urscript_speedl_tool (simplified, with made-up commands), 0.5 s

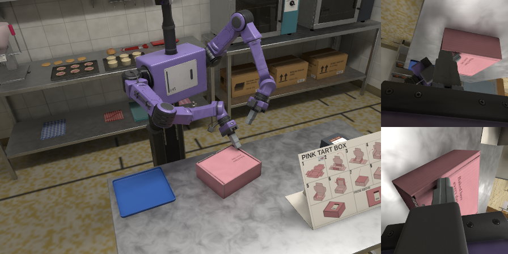R 174 894 1212, 42 71 -57, 42 -71 -57, 0. L 245 828 1322, -46 82 -34, 59 0 -80, 0. Base. Camera 1838, -4 54 84, 100 7 0

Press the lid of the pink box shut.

right: speedl(in_tool([0.000, -0.027, 0.028, 0.00, 0.00, 0.00]), a=5)
right: rq_move(255)
left: speedl(in_tool([0.000, 0.000, 0.000, 0.00, 0.00, 0.00]), a=5)
left: rq_move(255)
set_base([0.000, 0.000, 0.000])
